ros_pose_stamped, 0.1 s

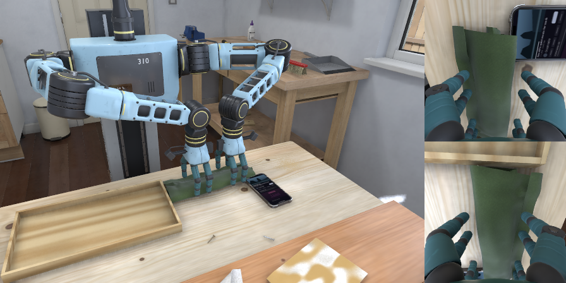R 351 118 33, -1 0 -100, -100 -3 1, 85, tips 19 -51 131, 19 50 131, -19 50 131, -19 -51 131. L 348 238 34, 0 0 -100, 100 3 0, 85, tips 18 50 131, 19 -50 131, -19 -51 131, -19 50 131. Base. Camera 1042 -148 561, -80 37 -47, 41 91 1
right_pose: {position: {x: 0.3515, y: 0.1178, z: 0.0332}, orientation: {x: 0.717, y: -0.697, z: -0.001, w: 0.003}}
right_gripper: {position: 0.0849}
right_thumb: {thumb_x: 0.0186, thumb_y: -0.0507, thumb_z: 0.1311}
right_index: {index_x: 0.0186, index_y: 0.0504, index_z: 0.1311}
right_middle: {middle_x: -0.0186, middle_y: 0.0505, middle_z: 0.1311}
right_ring: {ring_x: -0.0186, ring_y: -0.0506, ring_z: 0.1313}
left_pose: {position: {x: 0.3480, y: 0.2380, z: 0.0337}, orientation: {x: -0.698, y: -0.716, z: 0.002, w: 0.001}}
left_gripper: {position: 0.0847}
left_thumb: {thumb_x: 0.0184, thumb_y: 0.0505, thumb_z: 0.1312}
left_index: {index_x: 0.0186, index_y: -0.0505, index_z: 0.1313}
left_middle: {middle_x: -0.0186, middle_y: -0.0505, middle_z: 0.1313}
left_ring: {ring_x: -0.0186, ring_y: 0.0503, ring_z: 0.1314}
base: {forward: 0.0000, left: 0.0000, turn_left: 0.000}

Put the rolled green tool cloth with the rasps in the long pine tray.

right_pose: {position: {x: 0.3512, y: 0.1176, z: 0.0161}, orientation: {x: 0.717, y: -0.697, z: -0.001, w: 0.002}}
right_gripper: {position: 0.0856}
right_thumb: {thumb_x: 0.0186, thumb_y: -0.0510, thumb_z: 0.1310}
right_index: {index_x: 0.0186, index_y: 0.0509, index_z: 0.1310}
right_middle: {middle_x: -0.0186, middle_y: 0.0510, middle_z: 0.1310}
right_ring: {ring_x: -0.0186, ring_y: -0.0511, ring_z: 0.1312}
left_pose: {position: {x: 0.3480, y: 0.2383, z: 0.0165}, orientation: {x: -0.698, y: -0.716, z: 0.000, w: 0.000}}
left_gripper: {position: 0.0854}
left_thumb: {thumb_x: 0.0184, thumb_y: 0.0507, thumb_z: 0.1312}
left_index: {index_x: 0.0186, index_y: -0.0510, index_z: 0.1312}
left_middle: {middle_x: -0.0186, middle_y: -0.0510, middle_z: 0.1312}
left_ring: {ring_x: -0.0186, ring_y: 0.0512, ring_z: 0.1311}
base: {forward: 0.0001, left: -0.0002, turn_left: -0.001}
